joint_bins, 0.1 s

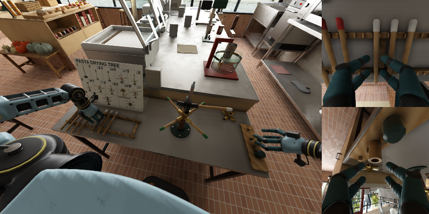R joints 103 82 -128 97 133 -35 -156, 507 -347 871, 45 53 -72, -76 65 0, 44, tips 18 -30 131, 19 30 131, -19 31 131, -19 -30 131. L joints 70 107 -96 112 -94 65 -76, 298 508 827, 0 0 -100, 14 -99 0, 21, tips 19 19 131, 19 -19 131, -19 -19 131, -19 18 131. Torso joints 675. Base. Camera 123 29 1369, 58 24 -78, 37 -93 0

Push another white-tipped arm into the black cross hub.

128 128 128 128 128 128 128 102 128 128 128 128 128 128 128 128 128 128 128 128 127 127 126 128 127 125 129 45 128 126 128 128 130 128 128 130 128 128 126 128 128 128 128 128
